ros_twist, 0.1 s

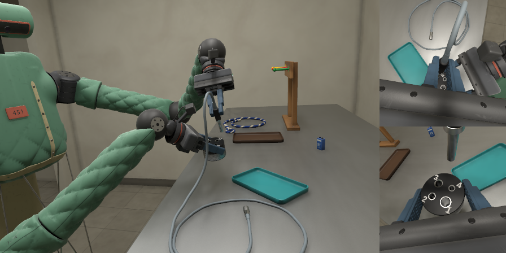R 839 94 112, 61 64 -46, 67 -73 -14, 70. L 864 57 227, 21 -58 -79, -98 -17 -14, 14. Camera 1092 -633 359, -40 89 -23, 92 40 -8

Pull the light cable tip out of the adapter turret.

right_twist: {linear: {x: -0.012, y: 0.091, z: -0.125}, angular: {x: -0.42, y: 0.13, z: -0.35}}
right_gripper: {position: 0.060}
left_twist: {linear: {x: 0.091, y: -0.006, z: -0.031}, angular: {x: 0.65, y: 0.04, z: -0.20}}
left_gripper: {position: 0.000}
